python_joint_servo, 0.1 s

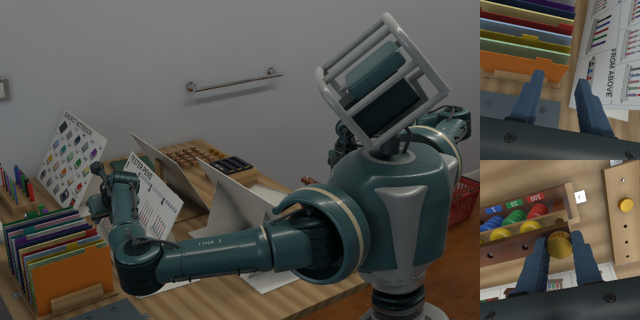R joints 94 84 -104 103 -92 81 -53, 387 -455 188, -1 0 -100, -95 31 1, 25. L joints 80 50 -77 89 67 -52 -155, 650 243 290, 68 -23 -70, -31 -95 1, 35. Torso joints 489. Base. Camera -472 1038 994, 60 -70 -38, -76 -65 -1
right.servo_j([1.647, 1.461, -1.809, 1.801, -1.599, 1.417, -0.919])
right.gripper.move(0.025)
left.servo_j([1.393, 0.880, -1.342, 1.548, 1.161, -0.912, -2.714])
left.gripper.move(0.035)
torso.move(0.489)
base.move(0.000, 0.000, 0.000)

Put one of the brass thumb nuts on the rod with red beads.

right.servo_j([1.638, 1.460, -1.811, 1.802, -1.600, 1.404, -0.917])
right.gripper.move(0.000)
left.servo_j([1.394, 0.881, -1.341, 1.549, 1.162, -0.913, -2.714])
